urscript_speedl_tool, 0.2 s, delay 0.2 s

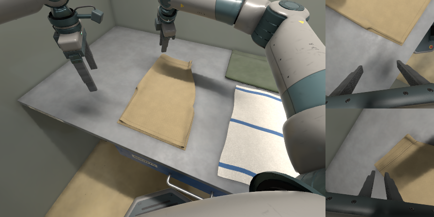R 2 405 692, -9 93 36, 23 37 -90, 30. L -251 357 414, 0 100 0, 25 0 -97, 110. Base. Head -14 53. Camera 1285, 0 80 60, 100 0 0

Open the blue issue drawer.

speedl(in_tool([0.004, -0.002, 0.005, 0.00, 0.00, 0.00]), a=5) # right
rq_move(196) # right
speedl(in_tool([0.003, -0.004, 0.002, 0.00, 0.00, 0.00]), a=5) # left
rq_move(37) # left
set_base([-0.028, 0.021, -0.03])
set_head([0.00, 0.00])
